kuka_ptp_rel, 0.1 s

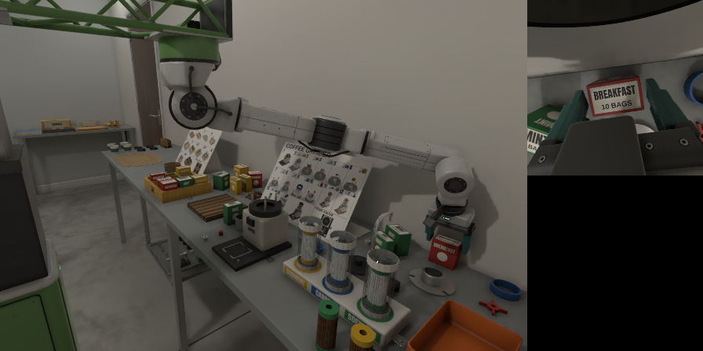R joints 22 77 89 37 -62 -71 -67, 874 -455 72, 36 2 -93, 5 -100 0, 80. Torso joints 442. Base. Camera 23 -685 483, 59 75 -30, 79 -62 1

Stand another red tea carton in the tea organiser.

PTP_REL {A1 -0.04, A2 0.00, A3 -0.01, A4 0.05, A5 -0.01, A6 0.02, A7 0.09}
GRIP(64.1)
